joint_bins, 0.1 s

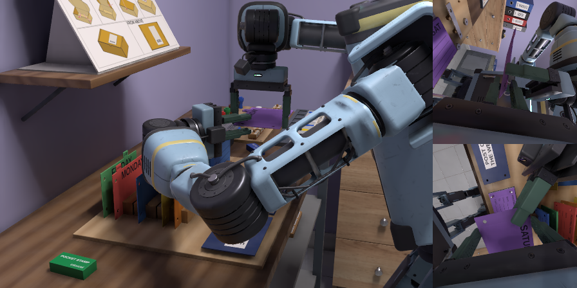R joints 110 13 -82 115 95 -97 13, 335 7 1056, 0 0 -100, 100 0 0, 104. L joints 70 32 -62 92 147 -80 6, 364 28 1050, -65 -76 1, 0 1 100, 22. Torso joints 468. Base. Camera 73 1080 1357, 31 -90 -31, -95 -32 0

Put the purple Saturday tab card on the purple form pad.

128 128 128 128 128 128 128 217 128 128 128 127 128 127 128 52 128 128 128 128
